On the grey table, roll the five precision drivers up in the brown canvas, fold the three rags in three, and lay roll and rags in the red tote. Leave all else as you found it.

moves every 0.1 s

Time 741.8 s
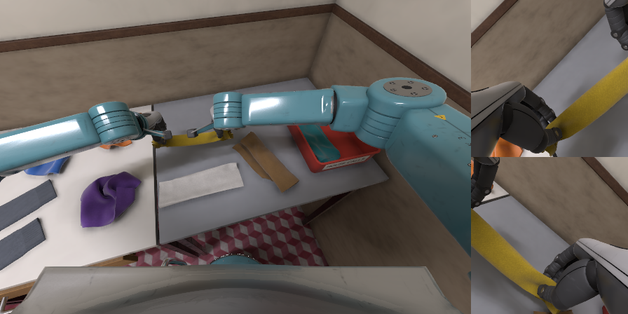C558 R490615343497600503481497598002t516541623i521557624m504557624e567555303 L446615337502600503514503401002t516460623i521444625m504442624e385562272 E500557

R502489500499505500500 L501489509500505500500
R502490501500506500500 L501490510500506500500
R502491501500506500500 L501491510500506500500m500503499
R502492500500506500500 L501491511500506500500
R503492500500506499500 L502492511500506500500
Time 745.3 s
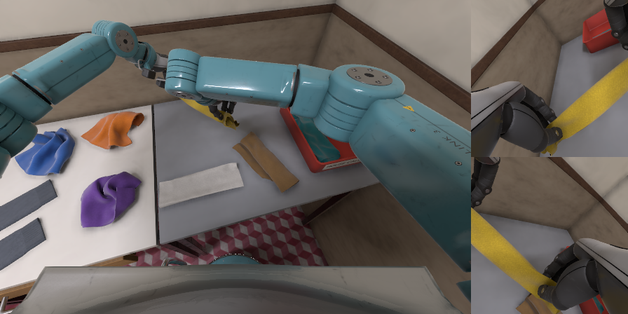C558 R493599347500600503558498581002t515541622i521557624m504557624e548550303 L458599375504600501438503422002t517460623i521443625m504442624e406554293 E500557

B502499492
B505498481
B508497468
B510496455
B512495445
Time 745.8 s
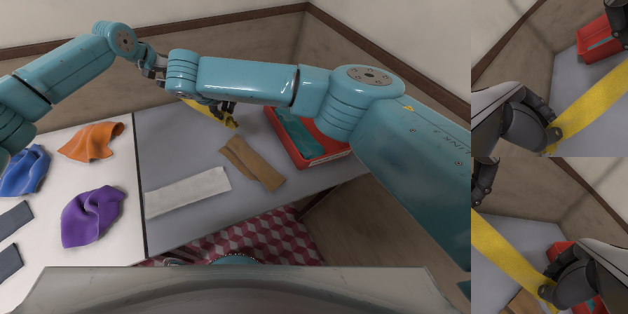C558 R493599347500600503558497581002t515541622i521557624m504557624e546550303 L458599375504600501438503422002t517460623i521443625m504442624e405554291 E500557

R501500500 B514495437
B516494431
B516493427
B517493425
B517493425
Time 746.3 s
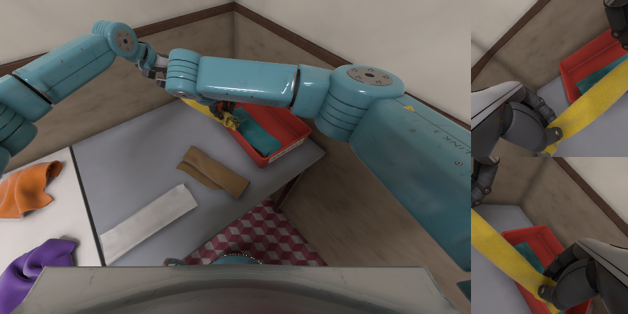C558 R493599347500600503558498581001t515541622i521557624m504557624e548550303 L458599375504600501438503422002t517460623i521443625m504442624e406554293 E500557

B516493428
Rt502510497 B514494434
B513495442
L499499499500500500500 B511496451
L499500500 B509497462
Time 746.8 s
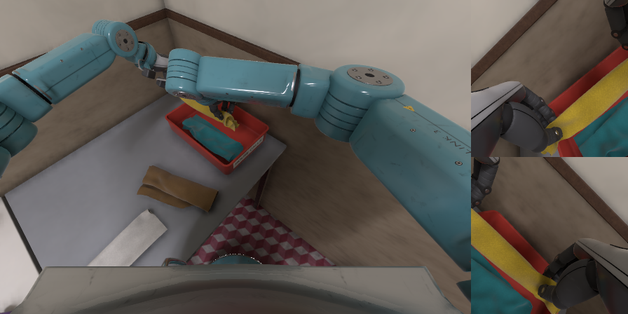C558 R493599347499600503558498581001t515541623i521557624m504557624e548550303 L458599375504600500438503422002t517460623i521443625m504442624e406554293 E500557

Rt502510496i500492497 B506498474
B503499487
hold
hold
hold
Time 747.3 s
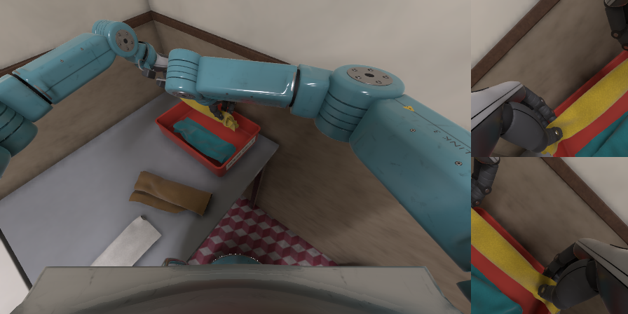C558 R493599347500600503558498581001t515541623i522557624m504557624e548550303 L458599375504600500438503422002t517460623i521443625m504442624e407554294 E500557

hold
hold
hold
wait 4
R501508501 L502508502
R503516503 L503516503
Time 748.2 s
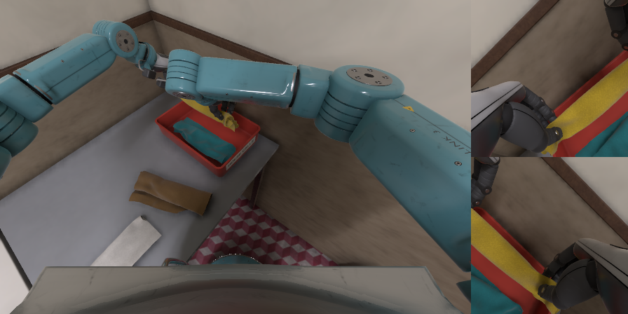C558 R493600347500600503558498581001t515541623i522557624m504557624e548550303 L458600375504600501438503422002t517460623i521443625m504442624e407554294 E500557

R504520504 L504520504
R503518503 L504518504
R502518501501500500500 L503518503
R502518502 L502518502501501500500
R502519501501501500500 L502518502
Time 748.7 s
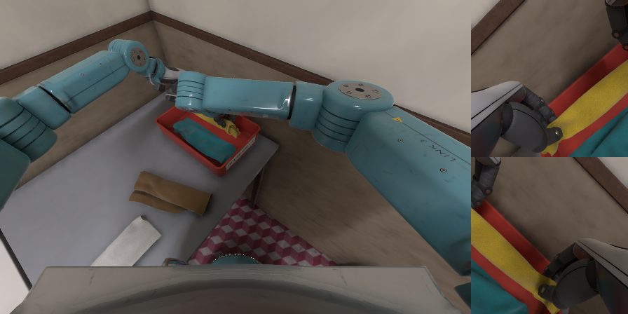C558 R494610349500600504558497581001t515541623i522557624m504557624e548556302 L460610377504600501437503422002t517460623i521443625m504442624e411559294 E500557

R501518501 L501518501
R500518500 L500518501
R500518500 L500518500
R500518500 L500519500
R500518499 L499518500
